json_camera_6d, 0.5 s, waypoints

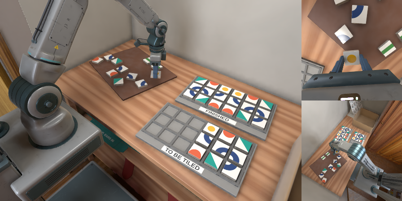R 25 -137 986, 0 75 67, 10 -66 74, 47. Base. Camera 1456, 0 -74 -67
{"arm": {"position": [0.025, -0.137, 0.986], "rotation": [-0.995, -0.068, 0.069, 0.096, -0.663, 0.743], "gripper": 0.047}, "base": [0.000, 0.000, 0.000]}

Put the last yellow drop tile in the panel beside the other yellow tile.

{"arm": {"position": [0.126, -0.021, 0.857], "rotation": [-0.919, -0.264, 0.292, 0.393, -0.611, 0.687], "gripper": 0.037}, "base": [0.000, 0.000, 0.000]}
